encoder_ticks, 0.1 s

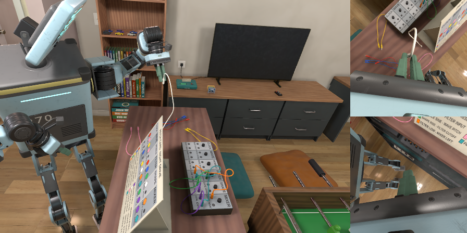R joints 99 31 -78 131 -86 70 -9, 288 9 186, -16 50 -85, 95 30 0, 0. L joints 115 129 -47 134 117 -99 15, 180 489 355, 47 2 -88, 5 -100 0, 9. Torso joints 468. Base. Camera 1005 -9 781, -68 48 -55, 54 84 7
3179,2400,1163,3537,1067,2839,1945,0,3362,3513,1516,3577,3379,916,2223,9,468,0,0,2048

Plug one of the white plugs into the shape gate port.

3179,2400,1163,3536,1067,2839,1944,0,3437,3492,1482,3506,3414,932,2062,0,468,0,0,2048
